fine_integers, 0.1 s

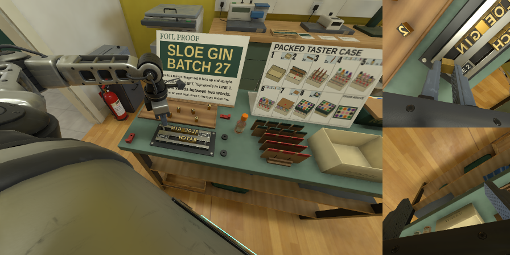R 286 -339 256, 0 0 -100, 0 100 0, 110. L 330 304 75, 0 0 -100, -66 -76 0, 18. Base. Head 32 52. Camera 104 39 453, 53 32 -79, 52 -85 0
28553,-33913,25584,7,-31412,11,11000,33040,30353,7467,-29408,10981,-49,1753,0,0,0,5498,9070

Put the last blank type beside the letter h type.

28592,-33896,25590,5,-31416,3,11000,31695,25659,7167,-27059,15924,-55,1452,0,-1,-1,5486,9069
